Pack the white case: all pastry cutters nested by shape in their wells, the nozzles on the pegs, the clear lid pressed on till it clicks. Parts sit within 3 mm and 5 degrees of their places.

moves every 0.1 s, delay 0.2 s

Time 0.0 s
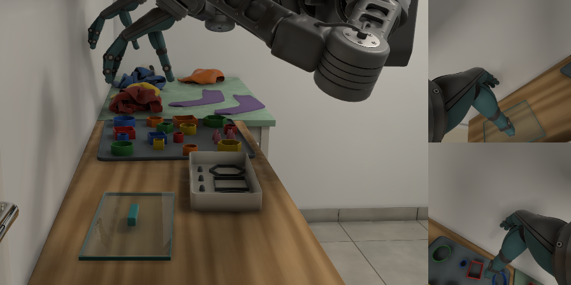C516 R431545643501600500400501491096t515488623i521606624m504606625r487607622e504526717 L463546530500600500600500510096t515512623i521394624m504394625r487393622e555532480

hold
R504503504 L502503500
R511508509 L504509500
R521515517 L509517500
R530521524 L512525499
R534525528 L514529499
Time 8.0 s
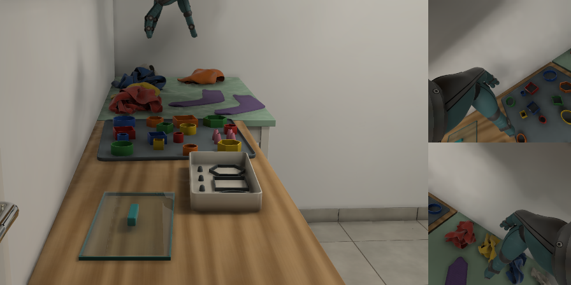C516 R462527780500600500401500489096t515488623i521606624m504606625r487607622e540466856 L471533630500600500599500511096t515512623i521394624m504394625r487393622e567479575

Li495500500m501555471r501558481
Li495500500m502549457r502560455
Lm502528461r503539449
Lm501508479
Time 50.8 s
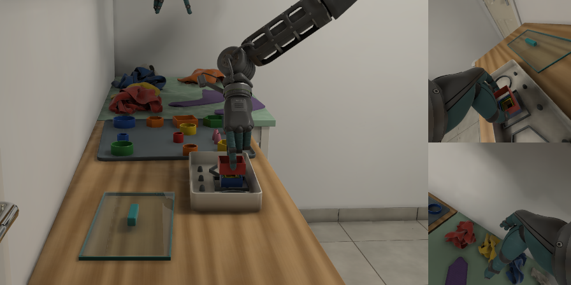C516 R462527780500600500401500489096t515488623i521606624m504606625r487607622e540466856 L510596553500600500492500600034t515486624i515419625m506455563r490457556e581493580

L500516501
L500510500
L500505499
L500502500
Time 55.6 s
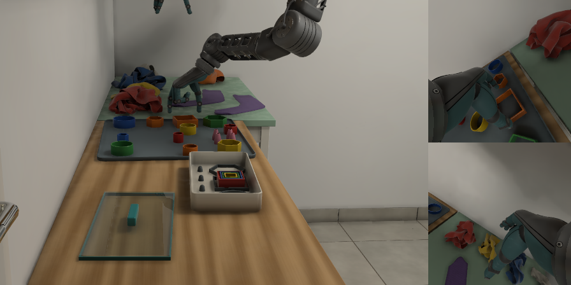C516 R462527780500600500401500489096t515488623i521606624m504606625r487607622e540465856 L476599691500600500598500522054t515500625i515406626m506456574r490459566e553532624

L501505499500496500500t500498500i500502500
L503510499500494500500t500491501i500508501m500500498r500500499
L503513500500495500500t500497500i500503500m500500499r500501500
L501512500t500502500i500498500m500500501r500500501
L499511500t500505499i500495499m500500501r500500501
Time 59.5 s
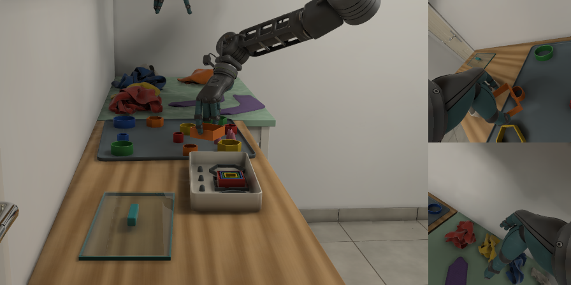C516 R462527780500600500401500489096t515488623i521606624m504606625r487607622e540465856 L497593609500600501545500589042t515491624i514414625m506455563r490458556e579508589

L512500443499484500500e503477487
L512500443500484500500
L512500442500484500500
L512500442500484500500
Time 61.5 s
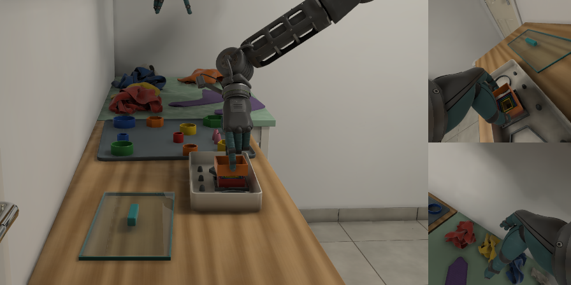C516 R462527780500600500401500489096t515488623i521606624m504606625r487607622e540465856 L510598553500600500490500600042t515491624i515414625m506455563r489457556e582496582

L499516500e497510506
L500510500
L500505500
L500502500
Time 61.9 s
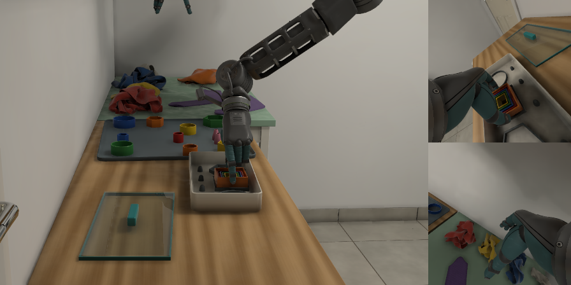C516 R462527780500600500401500489096t515488623i521606624m504606625r487607622e540465856 L510605554500600500491500600042t515491624i515414625m506455563r489457556e581501585

hold
hold
Lt501490500i501510500
Lt501500500i500500501
Lt500502500i500498500
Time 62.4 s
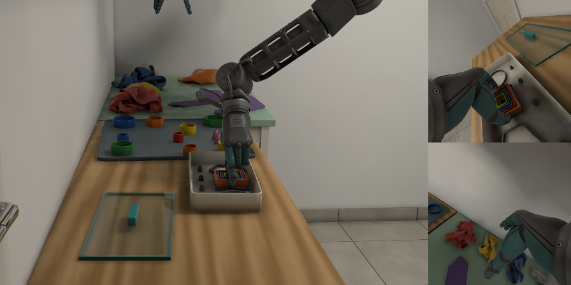C516 R462527780500600500401500489096t515488623i521606624m504606625r487607622e540465856 L510605554500600500490500600042t515491624i515414625m506455563r489457556e580502585

Lt500504500i500496500
hold
L500497500
L500487500t500502500m500501504r500502504
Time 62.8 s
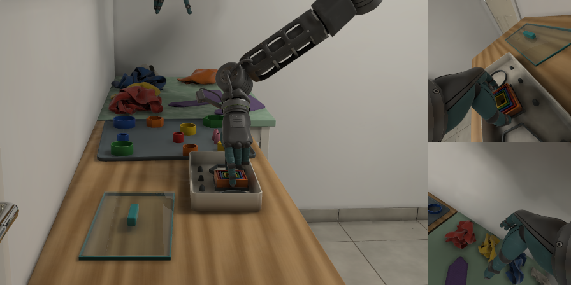C516 R462527780500600500401500489096t515488623i521606624m504606625r487607622e540465856 L510605554500600500490500600047t515495624i515410626m506455563r489457556e580502585

L498476502500501500500m500500506r500501505
L488471513500507500500m500500506r501501505
L476474528501513500500m500500506r501501506
L467484540501516500500m500501505
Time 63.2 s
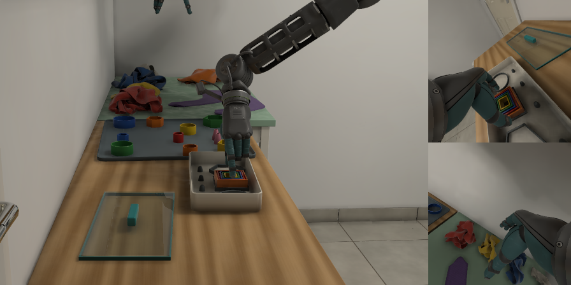C516 R462527779500600500401500489096t515488623i521606624m504606625r487607622e540465856 L508597555500600499494501600049t515497625i515409626m506456569r489458560e581496582

L463494545500516500500r500501504
L461500547500516500500m500500502
L460500547500516500500e482522513
L461500546500517500500
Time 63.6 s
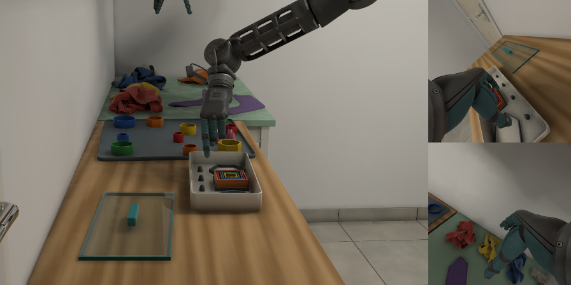C516 R462527780500600500401500489096t515488623i521606624m504606625r487607622e540465856 L496593570500600500513500599049t515497625i515409626m506457573r490459565e579499583

L461499546500517500500
L462500547501516500500
L461500547501516501500
L461500546500517501500
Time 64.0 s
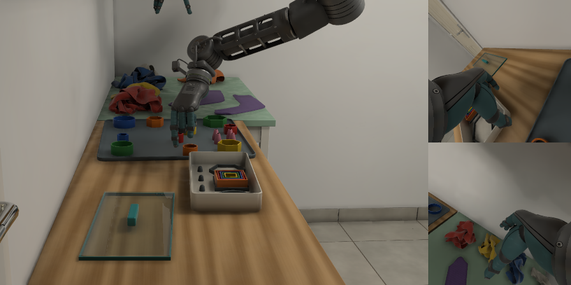C516 R462527780500600500401500489096t515488623i521606624m504606625r487607622e540465856 L477593590501600500539500592049t515497624i515409626m506456574r490459565e569510590

L461500546500517500500
L461500546500516500500e471512520
L461500546500516501500
L462500545500516501500
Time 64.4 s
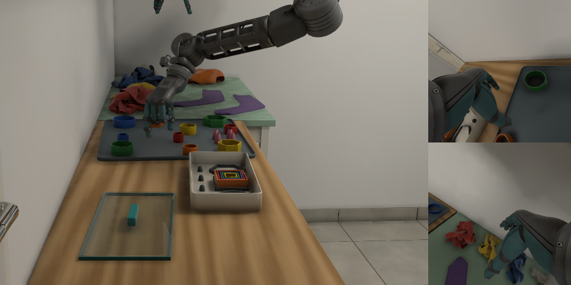C516 R462527780500600500401500489096t515488623i521606624m504606625r487607622e540465856 L461593609501600500559500581049t515497624i515409626m506456574r490459565e558517599

L462500546500516500500
L461502546500516500500
L463505544501516501500
L473513532501514501500
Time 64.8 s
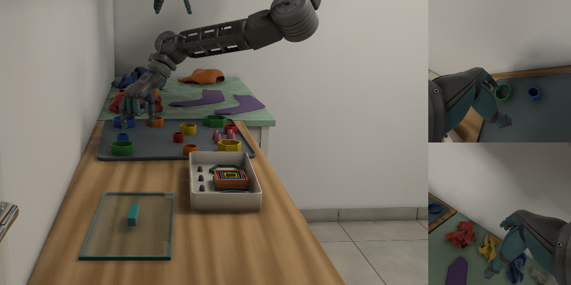C516 R462527780500600500401500489096t515488623i521606624m504606625r487607622e540465856 L447593625501600500574500568049t515497624i515409626m506456574r490459565e548520606

L485518519500510500500
L494514507500505500500
hold
hold
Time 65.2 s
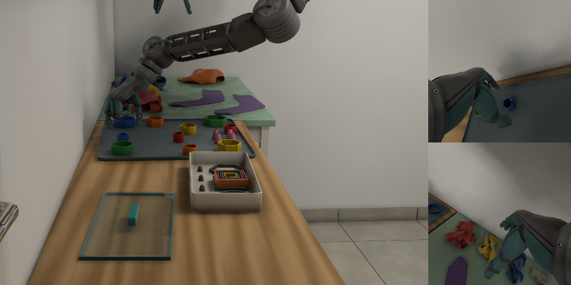C516 R462527780500600500401500489096t515488623i521606624m504606625r487607622e540465856 L437599636501600500584499554049t515497624i515409626m506456574r490459565e539522616

hold
L500505499t500496500i500503500
L498510499e496499503
L498514499t500496500i500503500
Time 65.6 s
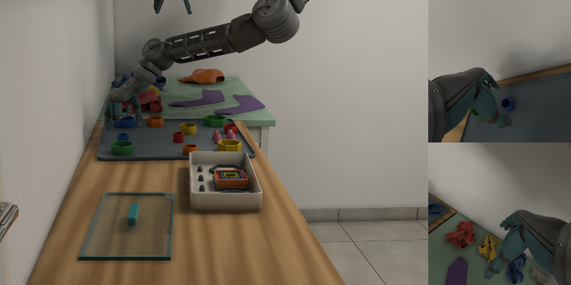C516 R462527780500600500401500489096t515488623i521606624m504606625r487607622e540465856 L436600636500600500585500553048t515496625i515410626m506456574r490459565e538522616

L499514499t500496500i500504500
L501513500t500496500
L501509501t500496500i500503500
L500504501t500496500i500504500
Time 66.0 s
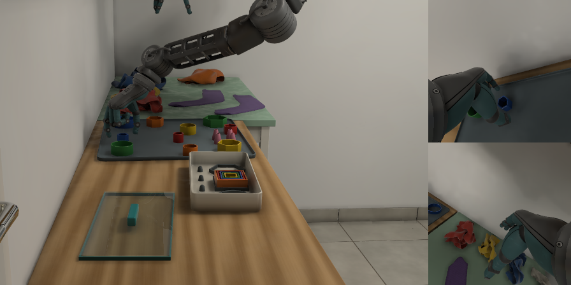C516 R462527780500600500401500489096t515488623i521606624m504606625r487607622e540465856 L436604636500600500585500553042t515492625i515414626m506456574r490459565e537522618

Li500504500
Lt500497500i500504500
Lt500497500i500504500
Lt500497500i500505500
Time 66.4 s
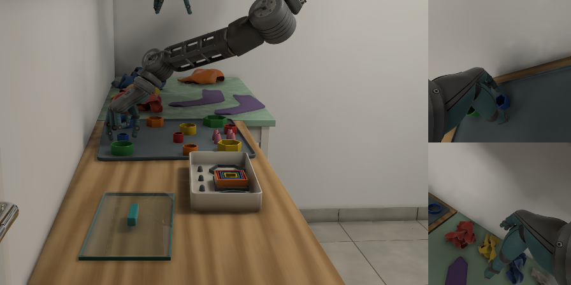C516 R462527780500600500401500489096t515488623i521606624m504606625r487607622e540465856 L436606636500600500585500553035t515488624i515418626m506456574r490459565e536523619

Lt500496500i500505500
Lt500496500i500506500
Lt500496500i500506500
Lt500496500i500506500
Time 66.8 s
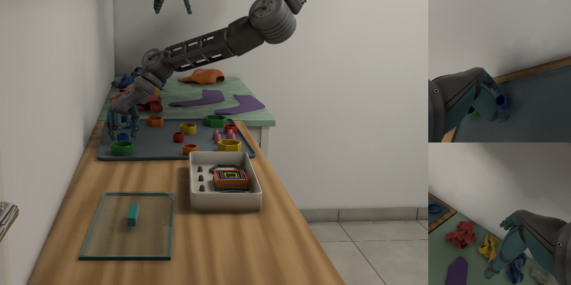C516 R462527780500600500401500489096t515488623i521606624m504606625r487607622e540465856 L436606636500600500585500553028t515483624i515425626m506456574r490459565e536523619

Lt500496500i500506500
Lt500496500i500506500
Lt500495500i500506500
Lt500495500i500506500
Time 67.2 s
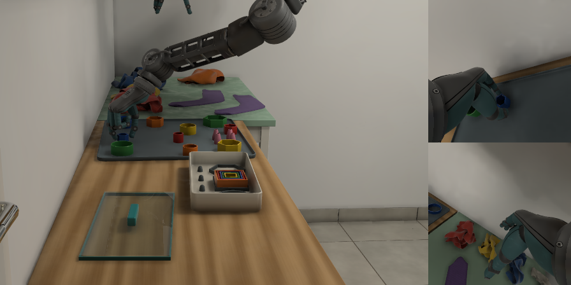C516 R462527780500600500401500489096t515488623i521606624m504606625r487607622e540465856 L436606636500600500584500553019t515479625i516432626m506456574r490459565e536523619

Lt500495500i500507500
Lt500497499i500505498
Lt500490497i501511496m500500498r500500499
Lt501483495i502517494m500500497r500500497
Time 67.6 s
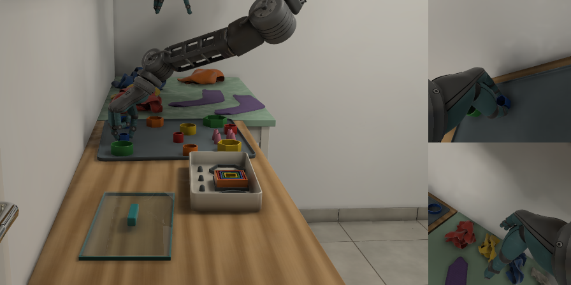C516 R462527780500600500401500489096t515488623i521606624m504606625r487607622e540465856 L436606636500600500585500553015t515476625i515436627m506456574r490459565e536523619

L500498500t502480495i503518494
L500488500m500500497r500500497
L502477498m500500497r500500497
L511469490m500500497
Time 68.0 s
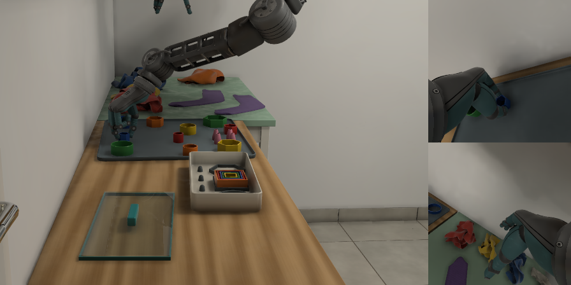C516 R462527780500600500401500489096t515488623i521606624m504606625r487607622e540465856 L436604636500600500585500553013t515475624i515438625m506456571r490459562e537523619

L522468480m500500497r500500497
L534479470
L541492465500499499500m500500497r500499497e534485461
L544500463
